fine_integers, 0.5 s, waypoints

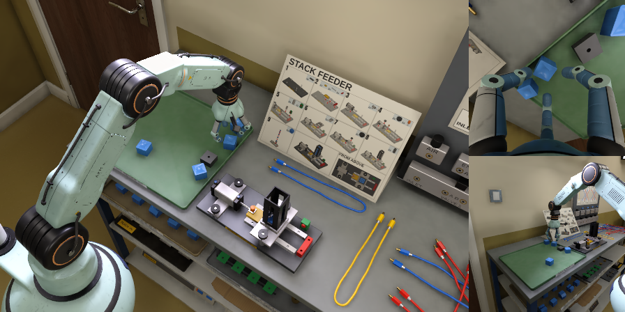R 584 -59 974, 1 0 -100, -37 93 0, 55, tips 0 -35 147, 31 18 146, -31 18 147. Base. Camera -181 -621 2104, 49 35 -80, 57 -82 -1
58396,-5918,97360,-5868,30809,-17,5540,0,-3544,14658,3119,1790,14629,-3074,1816,14652,0,0,0

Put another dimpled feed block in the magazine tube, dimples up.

58375,-5836,93365,-5860,30807,-22,5552,0,-3569,14664,3067,1815,14636,-3111,1821,14614,2,-1,0
